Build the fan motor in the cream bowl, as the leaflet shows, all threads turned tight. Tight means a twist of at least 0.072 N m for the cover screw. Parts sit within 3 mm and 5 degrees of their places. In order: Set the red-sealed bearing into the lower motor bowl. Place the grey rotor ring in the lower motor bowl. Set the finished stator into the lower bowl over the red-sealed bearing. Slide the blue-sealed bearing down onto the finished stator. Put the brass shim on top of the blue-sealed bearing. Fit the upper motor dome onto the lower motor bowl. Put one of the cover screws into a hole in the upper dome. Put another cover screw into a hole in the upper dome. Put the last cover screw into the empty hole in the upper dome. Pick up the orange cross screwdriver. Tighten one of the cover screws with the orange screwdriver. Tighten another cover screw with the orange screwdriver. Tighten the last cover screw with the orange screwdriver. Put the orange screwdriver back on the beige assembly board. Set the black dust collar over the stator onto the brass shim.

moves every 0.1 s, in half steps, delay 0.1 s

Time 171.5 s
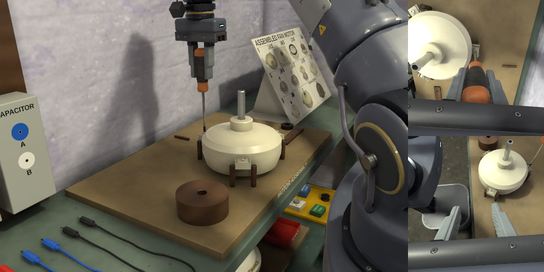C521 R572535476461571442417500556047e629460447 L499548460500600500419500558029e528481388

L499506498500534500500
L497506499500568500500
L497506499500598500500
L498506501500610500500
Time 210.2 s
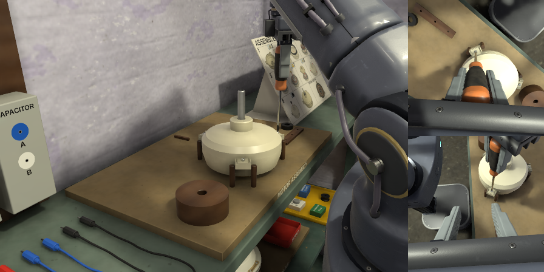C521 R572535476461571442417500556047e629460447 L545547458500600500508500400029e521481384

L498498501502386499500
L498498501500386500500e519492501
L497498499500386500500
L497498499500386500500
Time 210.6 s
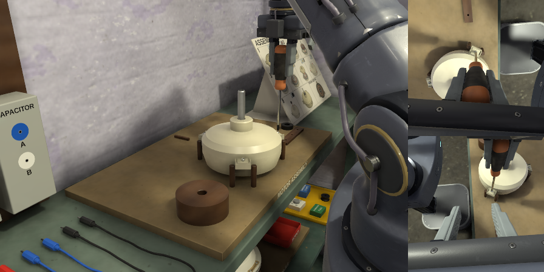C521 R572535476461571442417500556047e629460447 L545547459500600500586500448029e526477383

L496498498500388500500
L496498498500388500500
L495498496500388500500
L497498495500390500500
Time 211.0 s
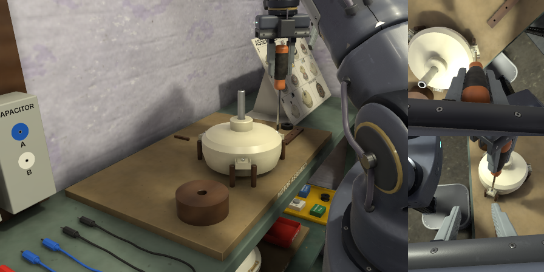C521 R572535476461571442417500556047e629460447 L544547459500600500596500528029e532475383

L497498495500386500500
L497498495500388500500
L499498494500386500500e520492498
L498498492501386502500
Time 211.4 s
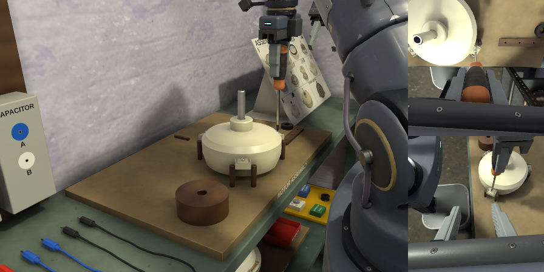C521 R572535476461571442417500556047e629460447 L543547459500600500553500585029e536473382

L498498492501388502500
L500498493502388499500
L503498494502388499500
L503498494500396500500
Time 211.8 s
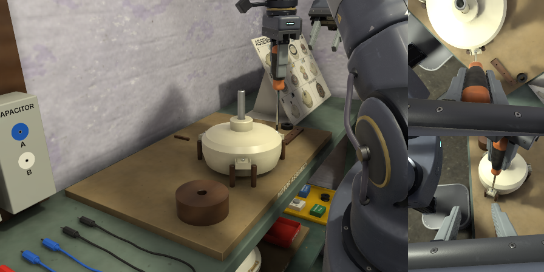C521 R572535476461571442417500556047e629460447 L543547458500600500464500593029e542470381

L501498495500432500500
L500498496500474500500
hold
hold
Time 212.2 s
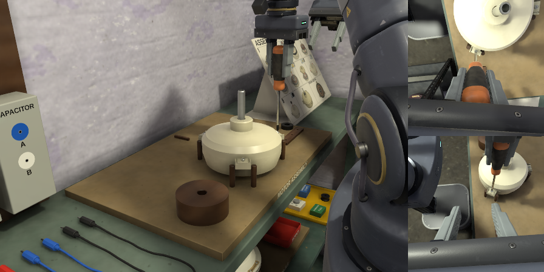C521 R572535476461571442417500556047e629460447 L543547457500600500429500571029e545469381

L501500497
L498502497
L498508497
L500510496500502500500
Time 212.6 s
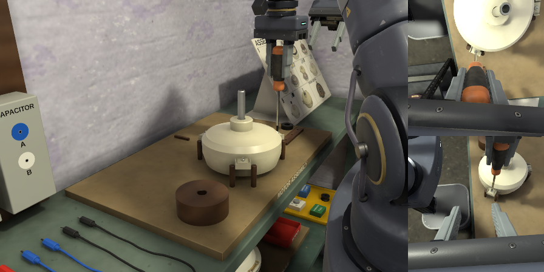C521 R572535476461571442417500556047e629460447 L543548457500600500430500571029e545470381

L501508497500516500500
L499504498501534502500
L500504500500568500500
L498504501500596500500
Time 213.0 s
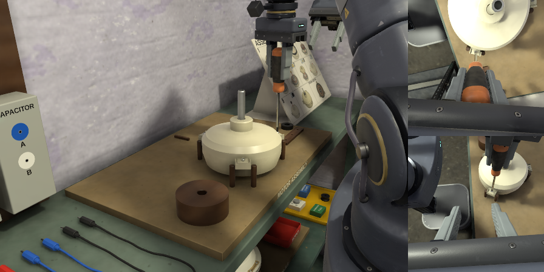C521 R572535476461571442417499556047e629460447 L543548458500600500450500587029e543470381

L498504501500612500500
L501504502500616500500
L501504502501616502500
L501506502500614500500e466516506
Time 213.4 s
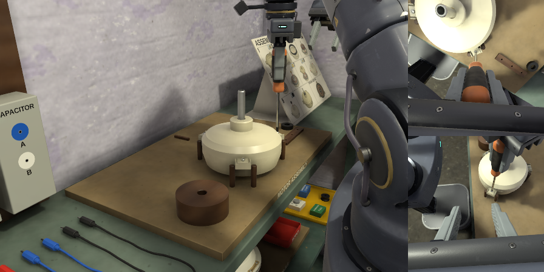C521 R572535476461571442417499556047e629460447 L543548458500600500530500595029e537472382

L503506501500614500500
L503506501502616499500
L504506500502616499500
L504506500500616500500
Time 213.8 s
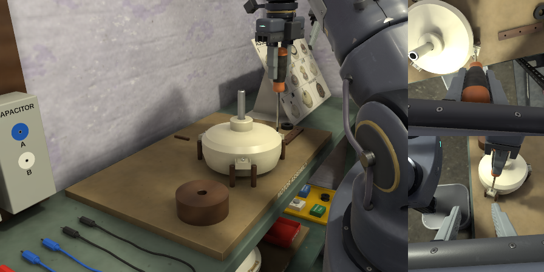C521 R572535476461571442417499556047e629460447 L543548459500600500591500542029e531475383

L505506497500612500500
L505506497502614499500
L504506495502616499500
L504506495500616500500
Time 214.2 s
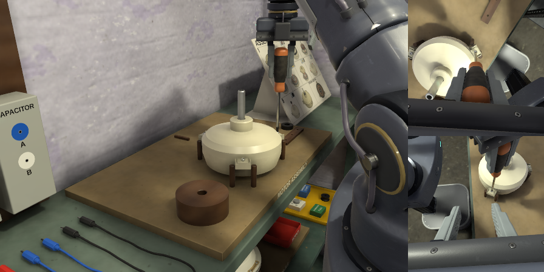C521 R572535476461571442417499556047e629460447 L544549459500600500593500463029e527477384

L504506495500616500500e470522504
L503506494500614500500
L502506492502616499500
L500506493502616499500
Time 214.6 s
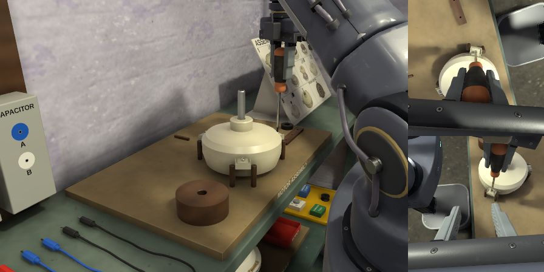C521 R572535476461571442417499556047e629460447 L545549458500600500534500406029e521481384

L500506493500614500500
L500506493500614500500
L499506494500614500500
L499504494500606500500
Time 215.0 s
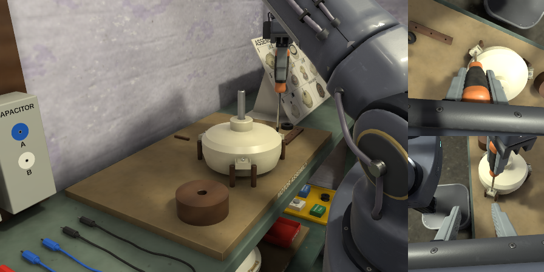C521 R572535476461571442417499556047e629460447 L545549457499600500453500412029e517484384

L499498494500566500500
L500492496500524500500
L501490497500490500500
L501492497500466500500e504500502
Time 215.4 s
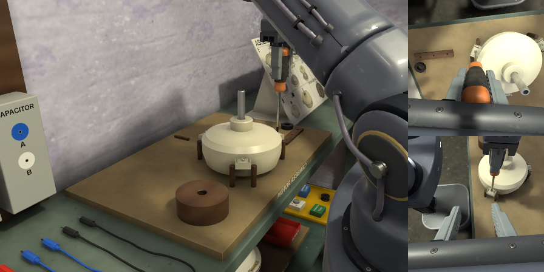C521 R572535476461571442417500556047e629460447 L545548457500600500432500426029e516484384

L502496499500432500500
L503496501500404500500
L504494502502392499500
L501496502500388500500
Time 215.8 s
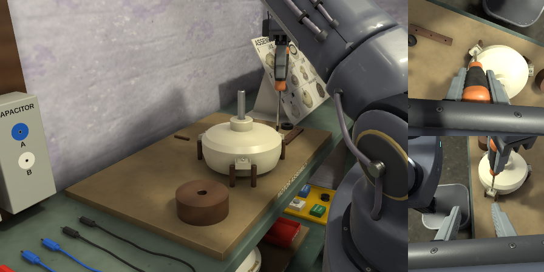C521 R572535476461571442417500556047e629460447 L545547458500600500489500401029e519482384

L501498502500388500500
L499498503500390500500
L498496501500390500500e516490500
L497498499500388500500
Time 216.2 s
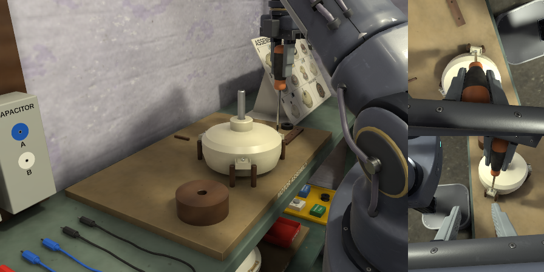C521 R572535476461571442417500556047e629460447 L545547459500600500565500424029e524479384

L497498499501388502500
L497498499501386502500
L496498498500388500500
L496498498502386499500
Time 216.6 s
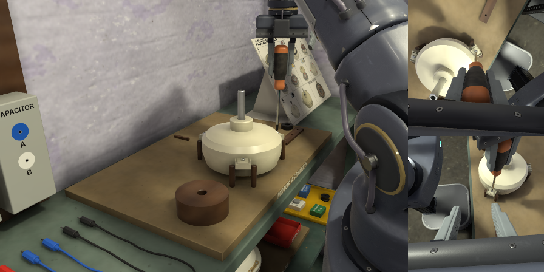C521 R572535476461571442417500556047e629460447 L544547459500600500600500498029e529476383

L495498496500390500500
L497498495500388500500
L497498495500388500500e517492497
L497498495500388500500
